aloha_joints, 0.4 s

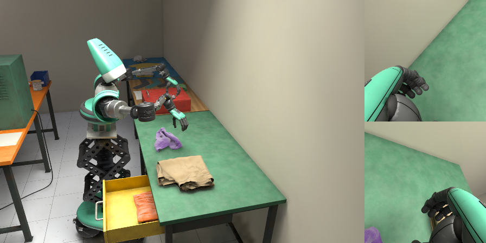R joints 113 53 -106 121 62 -91 104, 482 -195 988, -2 1 -100, 81 -58 -2, 50, tips 15 15 124, 21 79 125, 4 80 125, -13 80 122, -27 82 109. L joints 92 63 -70 107 81 -76 28, 521 213 1073, -9 -4 -100, -95 31 7, 56, tips 15 -11 124, 21 -82 125, 4 -82 125, -13 -82 122, -28 -85 109. Torso joints 259. Base. Camera 72 -1836 1841, 23 87 -43, 97 -25 1
[1.612, 1.092, -1.215, 1.873, 1.422, -1.322, 0.488, 0.58, 0.015, -0.011, 0.124, 0.021, -0.082, 0.125, 0.004, -0.082, 0.125, -0.013, -0.082, 0.122, -0.028, -0.085, 0.109, 1.964, 0.917, -1.855, 2.113, 1.080, -1.585, 1.819, 0.52, 0.015, 0.015, 0.124, 0.021, 0.079, 0.125, 0.004, 0.080, 0.125, -0.013, 0.080, 0.122, -0.027, 0.082, 0.109, 0.259, 0.000, 0.000, 0.000]

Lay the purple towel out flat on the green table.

[1.609, 1.093, -1.217, 1.873, 1.421, -1.318, 0.487, 0.58, 0.015, -0.012, 0.124, 0.021, -0.082, 0.125, 0.004, -0.081, 0.125, -0.013, -0.083, 0.122, -0.028, -0.085, 0.109, 1.877, 0.796, -1.884, 2.049, 1.103, -1.689, 2.137, 0.52, 0.015, 0.014, 0.124, 0.021, 0.079, 0.125, 0.004, 0.080, 0.125, -0.013, 0.080, 0.122, -0.027, 0.082, 0.109, 0.260, 0.000, 0.000, 0.000]
